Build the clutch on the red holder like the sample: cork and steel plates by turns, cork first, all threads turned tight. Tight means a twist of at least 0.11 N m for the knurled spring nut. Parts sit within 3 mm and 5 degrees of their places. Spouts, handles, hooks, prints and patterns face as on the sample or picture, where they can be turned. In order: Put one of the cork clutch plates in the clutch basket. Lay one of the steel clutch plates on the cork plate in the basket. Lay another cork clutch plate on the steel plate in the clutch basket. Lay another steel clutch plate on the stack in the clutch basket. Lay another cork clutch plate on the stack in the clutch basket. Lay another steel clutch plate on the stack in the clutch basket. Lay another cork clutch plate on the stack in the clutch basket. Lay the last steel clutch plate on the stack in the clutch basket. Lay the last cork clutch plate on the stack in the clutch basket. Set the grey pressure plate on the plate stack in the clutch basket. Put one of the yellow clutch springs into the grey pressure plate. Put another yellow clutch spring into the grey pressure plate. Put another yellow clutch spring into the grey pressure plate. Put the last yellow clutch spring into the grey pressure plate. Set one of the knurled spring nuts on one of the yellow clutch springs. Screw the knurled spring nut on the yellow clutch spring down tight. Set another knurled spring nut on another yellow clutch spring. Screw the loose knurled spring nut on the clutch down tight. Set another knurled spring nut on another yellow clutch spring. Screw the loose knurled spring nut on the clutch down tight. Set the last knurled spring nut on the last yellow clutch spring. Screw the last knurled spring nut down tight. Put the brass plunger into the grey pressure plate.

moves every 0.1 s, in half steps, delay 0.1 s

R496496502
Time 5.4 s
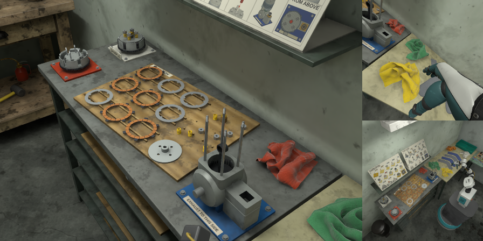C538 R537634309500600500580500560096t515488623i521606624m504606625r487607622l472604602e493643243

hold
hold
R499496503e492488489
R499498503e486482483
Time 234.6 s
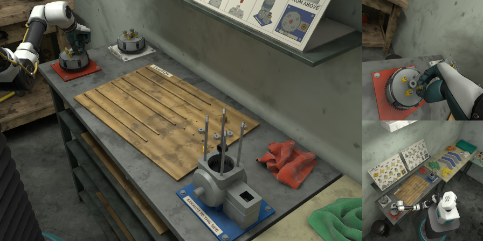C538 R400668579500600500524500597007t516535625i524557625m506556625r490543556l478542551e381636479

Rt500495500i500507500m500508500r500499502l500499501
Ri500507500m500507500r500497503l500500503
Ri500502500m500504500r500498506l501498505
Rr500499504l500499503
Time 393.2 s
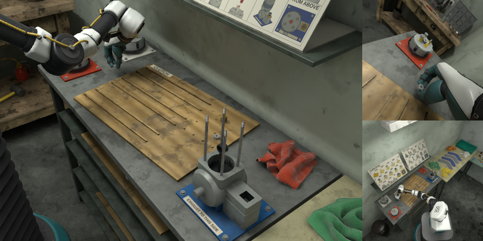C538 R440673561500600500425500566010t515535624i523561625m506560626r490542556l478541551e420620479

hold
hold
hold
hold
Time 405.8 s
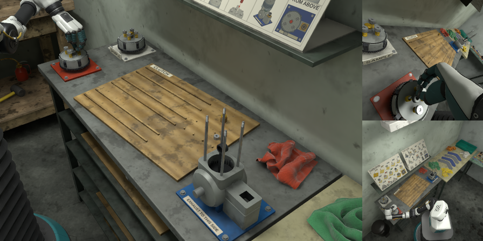C538 R400663580500600500588500453012t515532624i524560625m505560625r490542556l478542551e358624513

R496498498500396500500t500499500m500503500r500499502l500499502
R498498497500392500500i500501500r500499504
R501496497499392498500t500499500i500502500m501502500r500497505l501498506
R499496498501392497500r500499506l500499503
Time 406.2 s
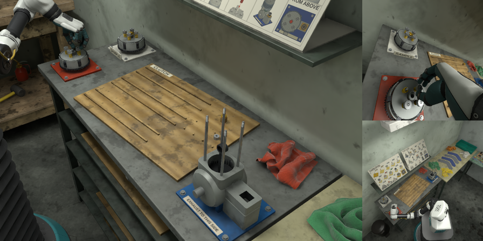C538 R399662580499600500595501531016t515531624i524562625m505563625r490541559l478541553e357637496

R497496499502392499500l501498504
R498498497500392500500r500501503l501499503
R498498497500392500500r500500502l501499503
R497498499500390500500r500500502
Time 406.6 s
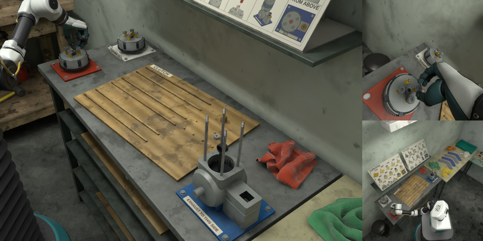C538 R400662579500600500555500583018t515531624i524563625m506564625r490540564l479539557e364642488

R497496499501392502500r500500502l500500501
R497496499499392503500l500500501
R499496498498392501500
R499498498498390501500
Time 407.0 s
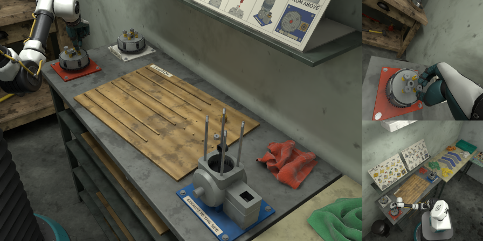C538 R399662580501600500472500596018t515531624i524563625m506564625r490540566l479539559e389638486

R499496498498392501500
R497496499499392503500
R499496498499392503500
R499496498500396500500
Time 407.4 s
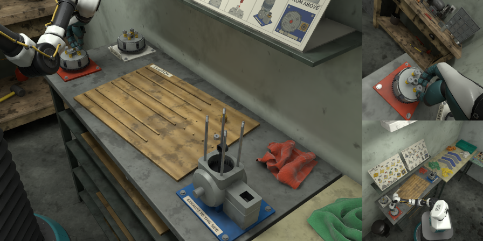C538 R400662580501600500418501557018t515531624i524563625m506564625r490540566l479539560e395630496

R496500498500418500500
R496504498500444500500
R497504495500472500500
R498498497
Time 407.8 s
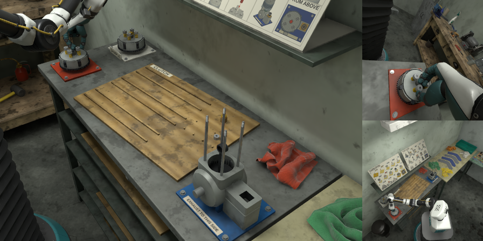C538 R399663580500600500400500499018t515530624i524563625m506564625r490540566l479539560e392618512

hold
Ri500500501
Rt500504500i500497501m500495500
R497496499500504500500
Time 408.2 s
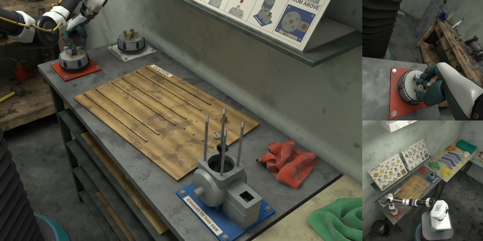C538 R400664579500600500400500498018t515530624i524563625m506564625r490540566l479539560e392618512

R499496498500512500500t500504500i500494500m500495500
R498496497500536500500t500502499i500498499m500500499
R498498497500564500500t501507497i499497498m500499498r500500498l500500498
R498498497500588500500t502514495i498495497m500496497r500500497
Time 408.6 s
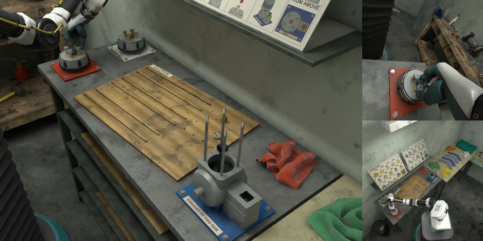C538 R400663580500600500400500509012t515532625i524560626m506559625r490540566l479539560e393620509

R498496497500602500500t503518494i498493497m499493497l501500497
R496496498500608500500r500500497l501501497
R494496499500608500500i499492498r500500497
R494496499502608499500t504515495l501500498
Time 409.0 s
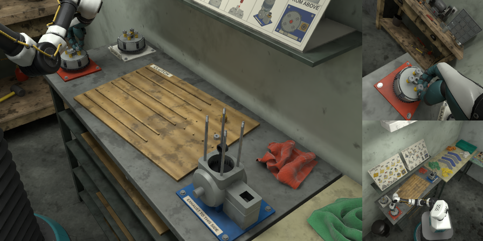C538 R400664579500600499436501577009t513535623i523560625m506558624r490540562l479539556e392635488

R494496499502610499500r500500497l500500498
R496496501502610499500l500500498
R496496501500608500500
R496496501500610500500r500501497l500501498
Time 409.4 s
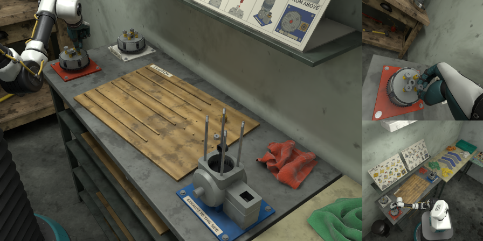C538 R400664579500600500498500600009t513534623i524559625m505558624r490540560l479540554e380641484

R496496501499610498500
R496496501498608497500
R497496502499610498500
R497496502499608498500t505515495r499501499l500501499
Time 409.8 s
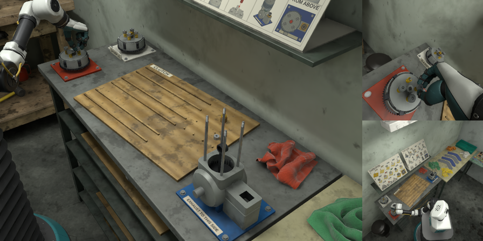C538 R400664579499600500569500573009t513534623i524559625m505558624r490541557l479541552e362641489

R498496501499608498500
R498496501497610499500
R497496502497610499500
R498496501497608499500
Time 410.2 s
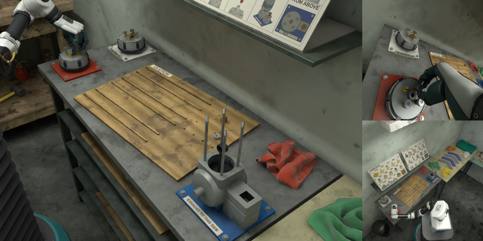C538 R399664579499600501600501494009t514534623i524559625m505558624r490542556l478542551e357631506

R498494501497602499500
R500494500497566499500
R500494500497526499500
hold
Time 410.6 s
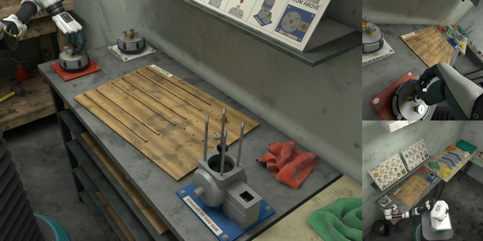C538 R399664579500600500581500442009t514534623i524559625m505558624r490542556l478542551e360621516

R499494498
Rt504512497i499494498m500496499r500501500
R500494500500496500500t501504499i500498499m500499499
R500494500500490500500t500499500i500501500m500501500r500499500
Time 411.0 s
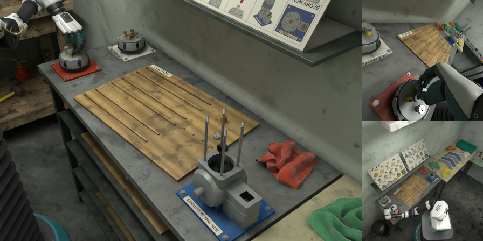C538 R399664579500600500580500440010t514534624i524559625m505558624r490542556l478542551e360620517

R499490498500478500500t500498500i500503500m500503500r500499500
R499486498500462500500m500502500
R497488499500432500500
R496492498499408498500
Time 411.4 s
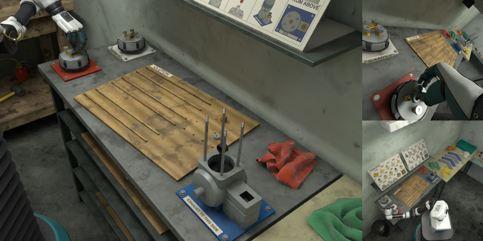C538 R400662580500600501591501458015t513532624i524562625m505560624r490541556l478542551e359624514

R497496495499394498500t501500500i500501500m500501500r500499502l500499501
R498496497501392497500t501499500m501502501r500499506l501498505
R499496498502392499500i500501500m501503501l500499504
R499496498502392499500l500499503
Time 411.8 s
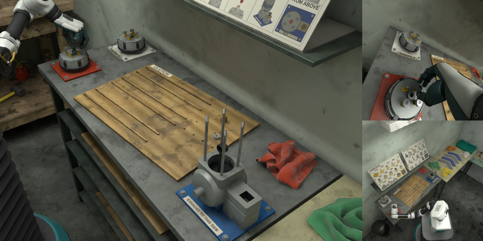C538 R399662579500600500595500531016t514531624i524563625m506562625r490540560l479540554e356635499

R499498498500392500500r500500502l500500502
R499498498500392500500t501499500r500500502
R497496499500392500500r500500502
R497496499502390499500r500500502l500500502
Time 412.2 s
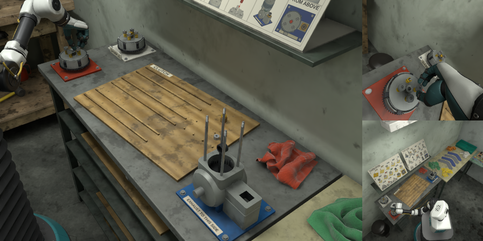C538 R400662580500600500538500592018t515530624i524563625m506563625r490540564l478540557e369642486

R496498498500392500500r500500502
R499496498500392500500r500500502
R499496498498392501500l501500501
R499498498498392501500
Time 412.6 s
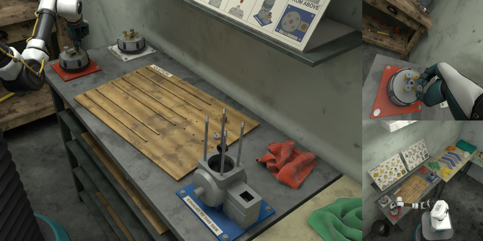C538 R400662580501600501472500596018t515530624i524563625m506563625r490540566l478540558e384640485

R499496498498392501500
R499496498498390501500l500499501
R499496498498392501500
R497496499499396503500
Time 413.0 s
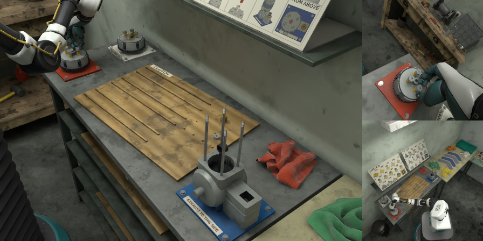C538 R400663579501600500413501549018t515530624i524563625m506563625r490540566l479539559e395630495

R497500499499418503500
R496504498500444500500
R497504495499472498500
R498498497500490500500
